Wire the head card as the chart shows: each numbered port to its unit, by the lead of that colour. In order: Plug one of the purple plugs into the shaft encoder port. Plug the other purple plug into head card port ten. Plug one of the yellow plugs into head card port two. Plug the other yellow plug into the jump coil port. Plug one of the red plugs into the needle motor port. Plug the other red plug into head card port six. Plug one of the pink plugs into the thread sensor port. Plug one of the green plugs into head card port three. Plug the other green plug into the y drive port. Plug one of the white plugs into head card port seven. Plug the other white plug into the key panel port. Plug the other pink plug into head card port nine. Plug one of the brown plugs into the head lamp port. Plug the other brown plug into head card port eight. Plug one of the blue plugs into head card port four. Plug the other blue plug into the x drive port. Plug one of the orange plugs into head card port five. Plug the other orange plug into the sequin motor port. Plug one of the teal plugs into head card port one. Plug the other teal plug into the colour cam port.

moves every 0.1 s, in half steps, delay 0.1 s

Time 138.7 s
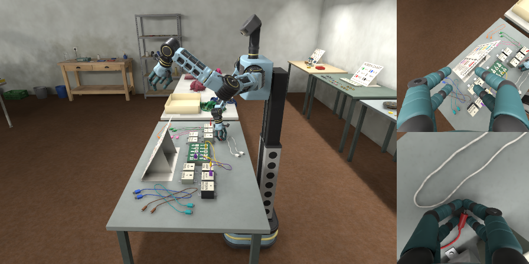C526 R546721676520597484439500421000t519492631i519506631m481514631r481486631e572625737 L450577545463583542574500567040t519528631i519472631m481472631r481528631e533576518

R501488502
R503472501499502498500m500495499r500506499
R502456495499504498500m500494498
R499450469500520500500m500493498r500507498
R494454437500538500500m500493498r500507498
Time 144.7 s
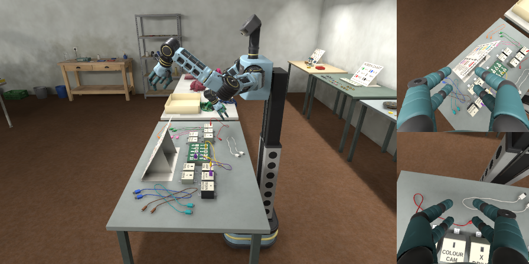C526 R551678692554584504510499401034t519475631i519525631m481525631r481475631e566609747 L450577545463583542574500567040t519528631i519472631m481472631r481528631e533576518

hold
hold
B498502504
B494509515
B488518531
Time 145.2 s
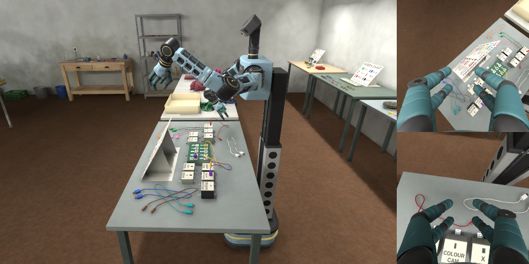C526 R550678692554584505510499401034t519475631i519525631m481525631r481475631e565609747 L451577545463583541574500567040t519528631i519472631m481472631r481528631e534576518

B481527546
B474534559
B470539568
B468541573
B469541573
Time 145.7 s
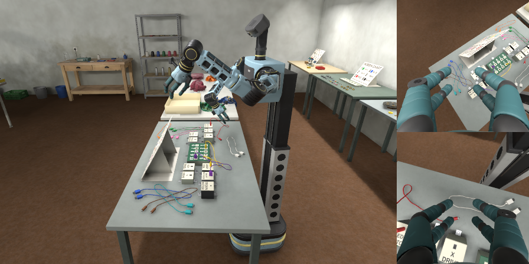C526 R551678668553584514527499404034t519475631i519525631m481525631r481475631e556609725 L477577506456583534562500579040t519528631i519472631m481472631r481528631e564576494

B471538569
B474534560
B479527548
B486519533
B494509517
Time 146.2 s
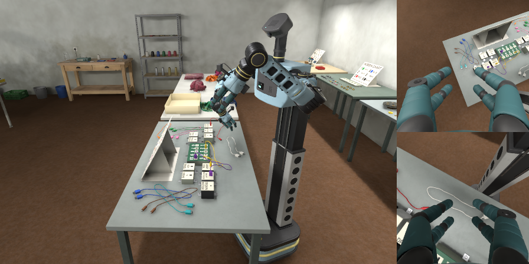C526 R558678638548584526548500412034t519475631i519525631m481525631r481475631e549609695 L523577463449583524542500591040t519528631i519472631m481472631r481528631e609576471

hold
hold
hold
hold
hold
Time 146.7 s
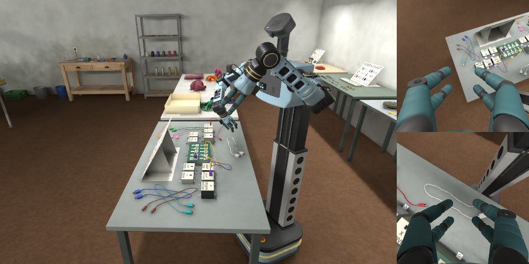C526 R557679635547584527551499414034t519475631i519525631m481525631r481475631e549609691 L527577460449583522540500592040t519528631i519472631m481472631r481528631e615576469

hold
hold
hold
hold
hold
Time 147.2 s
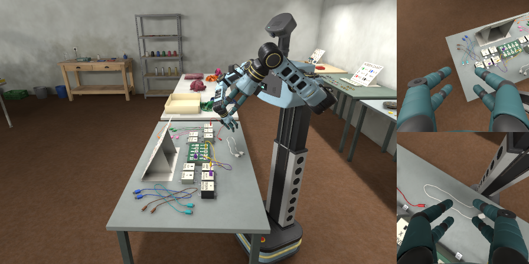C526 R559678634547584527551500414034t519475631i519525631m481525631r481475631e549609691 L529577459449583522540500592040t519528631i519472631m481472631r481528631e615576469

hold
hold
R498498526505488504500
R489498553512474510500
R479498581516452514500
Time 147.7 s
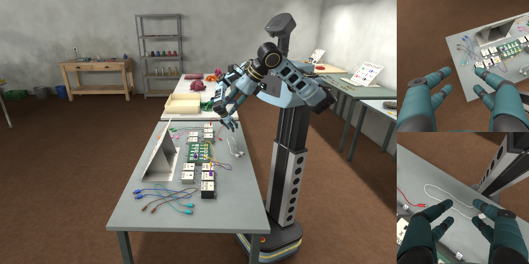C526 R558678635546584528552500414034t519475631i519525631m481525631r481475631e549609691 L529577459449583522540500592040t519528631i519472631m481472631r481528631e615576469

R471498596521436514500
R471500599523426510500
R471502596528422506500
R472510589531420499500
R474518584534420496500
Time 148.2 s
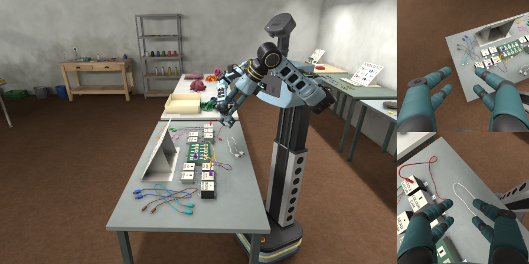C526 R552678654522581554581515444034t519475631i519525631m481525631r481475631e550605694 L529577459449583522540500592040t519528631i519472631m481472631r481528631e615576469

R475530574536422490500
R478542566536424488500
R480554556536424486500
R482564548535422484500
R484574542534422482500
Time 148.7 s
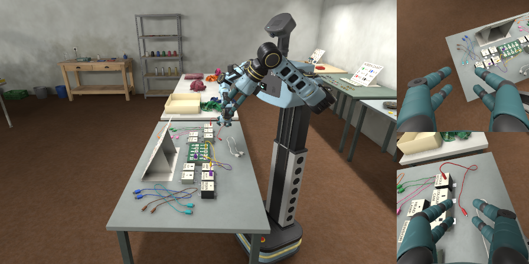C526 R546685669491565575599516498034t519475631i519525631m481525631r481475631e551609693 L529577459449583522540500592040t519528631i519472631m481472631r481528631e615576469

R486582541532426483500
R486584541525444487500
R488578538519464493500
R492554527
hold
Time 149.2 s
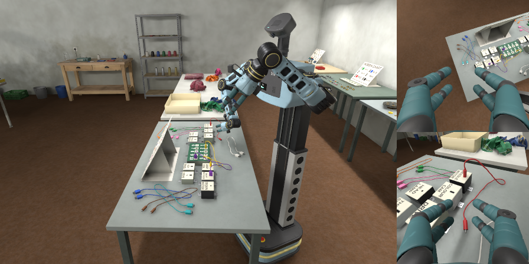C526 R542700677463551577590501543034t519475631i519525631m481525631r481475631e552617687 L529577459449583522540500592040t519528631i519472631m481472631r481528631e615576469

R501510506
hold
hold
hold
R503522505t500502500i500496499m500497500r500503500
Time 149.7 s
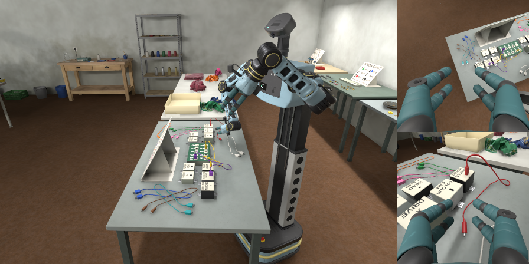C526 R541704679460550577589500546034t519475631i519525631m481525631r481475631e552619686 L529577459449583522540500592040t519528631i519472631m481472631r481528631e615576469

R503544510t500505499i500491498m500492498r500508498
R503564510t500502500i500496500m500497500r500503500
R504566507t500499500i500502500m500501500r500499500
R504558503m500504501
R503544501
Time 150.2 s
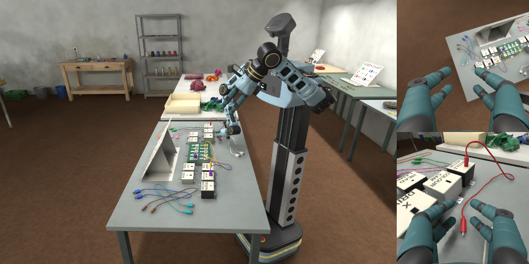C526 R541714681460550577589500546028t519477631i519521631m481522630r481478630e553623682 L529577459449583522540500592040t519528631i519472631m481472631r481528631e615576469

R502530499
R502518499
R503510501
Rt500504500i500496500m500495500r500504500
hold
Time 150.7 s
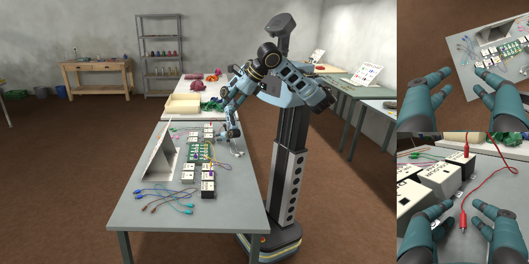C526 R542719680460550577589500546032t519476631i519524631m481524631r481476631e555627678 L529577459449583522540500592040t519528631i519472631m481472631r481528631e615576469

Rt500504500
Rt500504501i500496501m500495500r500504501
Rt500504501i500496501m500495500r500504501
R498502501t500504500i500496500m500494499r500504500
Rt500506500i500494500m500494500r500505500
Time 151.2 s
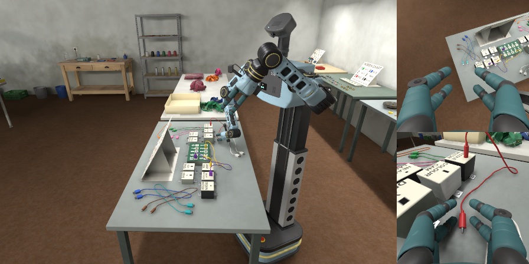C526 R542719680461550577589500546019t519483632i519518631m481520631r481482631e555627678 L529577459449583522540500592040t519528631i519472631m481472631r481528631e615576469

Rt500506500i500494500m500494500r500506500
Rt500505500i500495500m500495500
Rt500506500i500494500m500494500r500506500
Rt500506500i500494500m500494500r500506500
Rt500506500i500494500m500494500r500507500
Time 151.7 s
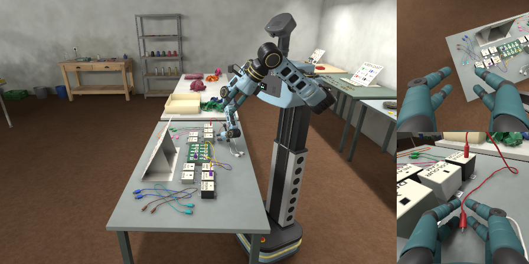C526 R542719680460550577589500546004t519491631i519511631m481514632r481486632e555627678 L529577459449583522540500592040t519528631i519472631m481472631r481528631e615576469

Rt500498500i500500499m500495499r500505499
Ri500501499r500505498
Ri500501500m500494498
Ri500501500m500493497r500506497
Rr500507497
R501498502m500492497
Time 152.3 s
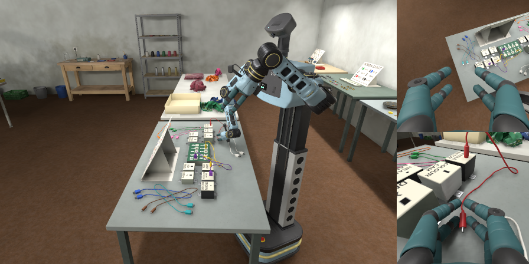C526 R542719680460550577589500546003t519490631i519509631m481513632r481487632e555627678 L529577459449583522540500592040t519528631i519472631m481472631r481528631e615576469

R501492502r500508497
R501476497500506500500m500491497r500509497
R502464490500514500500e485484506
R504464473501534502500r500510496
R505472454501554502500m500490496
R508484442500568500500r500511496
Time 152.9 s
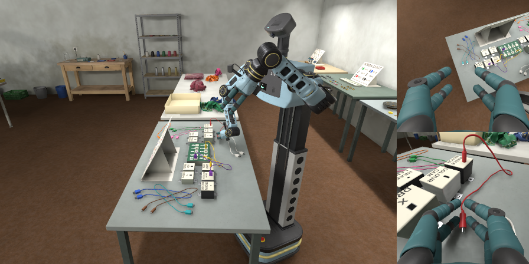C526 R542714679466550579592500539004t519490631i519510631m481513632r481487632e553625679 L529577459449583522540500592040t519528631i519472631m481472631r481528631e615576469

R507494435500574500500m500489496r500511496
R509502435500576500500m500488496r500512496
R508510437500574500500
R508522451499558498500m500487495r500513495
R506534468499540498500
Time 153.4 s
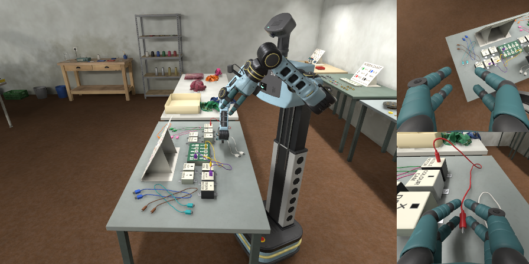C526 R544713666508550586600501490004t519490631i519510631m481512632r481488632e552630670 L529577459449583522540500592040t519528631i519472631m481472631r481528631e615576469

R503532485r500514494
R502524495m500486494
R502512499r500515494
Rm500485494
R501502502m500485493
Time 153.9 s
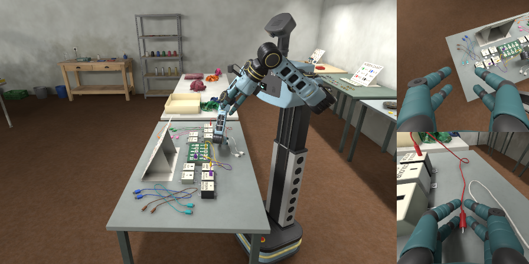C526 R545718662524550584596500473004t519490631i519510631m481512632r481488632e553633662 L529577459449583522540500592040t519528631i519472631m481472631r481528631e615576469

Rm500484493r500516493
hold
Rm500483493r500517493
Rm500483492
Rr500518492
Rt500489500i500512500m500495494r500506494
Rt500485500i500515501m500500495r500500495
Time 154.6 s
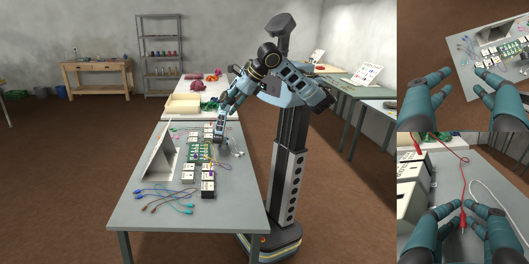C526 R545719662523550583596500473004t519490631i519510631m481512632r481488632e553633662 L529577459449583522540500592040t519528631i519472631m481472631r481528631e615576469

Ri500514500m500502495r500497495
Rm500504497r500495497
Rm500505499r500494499
Rm500508502r500492502
Rm500508504r500492504
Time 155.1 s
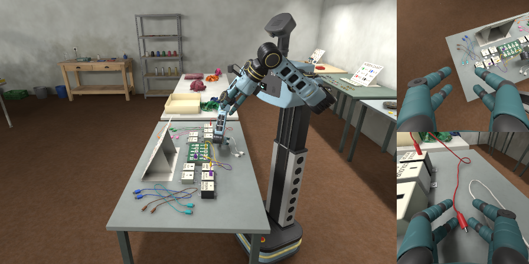C526 R545719662523550583596500473034t519475632i519525631m481517627r481483627e553633662 L529577459449583522540500592040t519528631i519472631m481472631r481528631e615576469

Rm500507503
Rm500504502r500496502
hold
hold
R501486502
R501468502498502501500
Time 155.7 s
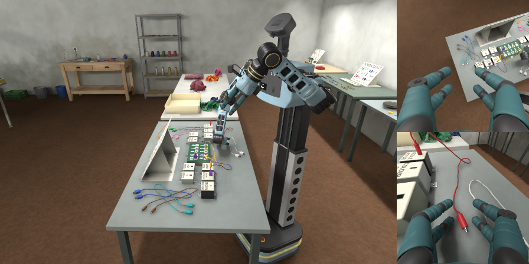C526 R545719662523550583596500473034t519475632i519525631m481525631r481475631e553633662 L529577459449583522540500592040t519528631i519472631m481472631r481528631e615576469

R502440504
R502422504
R502434504
hold
hold
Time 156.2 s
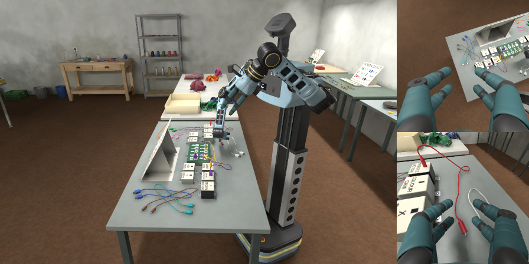C526 R545707662523551583596500472034t519475632i519525631m481525631r481475631e551628670 L529577459449583522540500592040t519528631i519472631m481472631r481528631e615576469

hold
hold
hold
R503496501500514500500
R500492500500532500500
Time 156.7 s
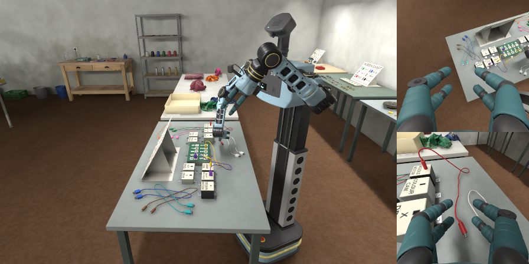C526 R545706662524551583596500472034t519475632i519525631m481525631r481475631e550628671 L529577459449583522540500592040t519528631i519472631m481472631r481528631e615576469

R500488500502554499500e483488498
R497488499502570499500e481486499
R497490499500580500500e484486504
R497494499501586502500
R500496500501586502500
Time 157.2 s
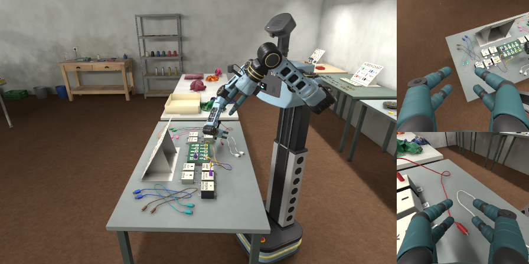C526 R545704661556550566576500436034t519475632i519525631m481525631r481475631e548626671 L529577459449583522540500592040t519528631i519472631m481472631r481528631e615576469

R501498502500586500500
R501498502498586501500
R500500504498586501500
R502500504498586501500
R500500504500586500500
